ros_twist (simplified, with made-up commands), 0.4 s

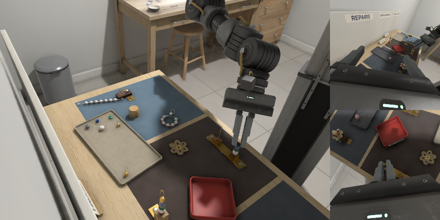R 403 -112 67, 57 25 -78, 40 -92 0, 9. L 604 259 214, 24 -94 -24, -97 -23 -7, 110. Base. Camera 842 -10 507, -61 -46 -65, -63 77 4

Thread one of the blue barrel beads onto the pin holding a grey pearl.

right_twist: {linear: {x: -0.001, y: -0.001, z: 0.000}, angular: {x: -0.01, y: 0.01, z: 0.00}}
right_gripper: {position: 0.021}
left_twist: {linear: {x: 0.000, y: 0.000, z: 0.000}, angular: {x: 0.00, y: 0.00, z: 0.00}}
left_gripper: {position: 0.110}
cmd_vel: {linear: {x: 0.000, y: 0.000}, angular: {z: 0.000}}
